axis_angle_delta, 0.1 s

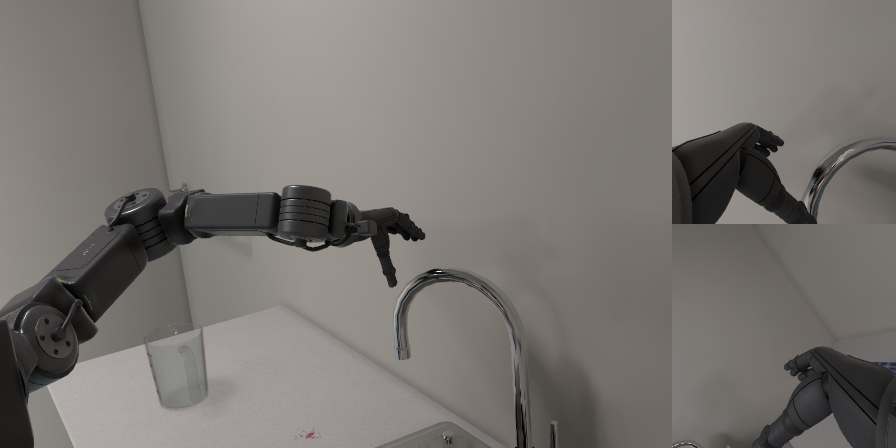R 493 -51 377, 23 96 -14, 97 -22 5, 81, tips 13 -10 103, 18 89 104, 3 90 105, -11 90 102, -24 88 86. L 457 591 373, 36 34 -87, -26 -86 -44, 81, tips 13 10 103, 18 -89 104, 3 -90 105, -11 -90 102, -24 -88 86. Camera 727 -519 733, -31 92 -25, 95 29 -11

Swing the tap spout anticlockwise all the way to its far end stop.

right position: 0.0 0.0 0.0; rotation: 0.78 -0.62 -0.02 0.1
left position: 0.0 0.0 -0.2; rotation: -0.47 0.81 0.34 0.1; middle: 0.0 0.0 0.0
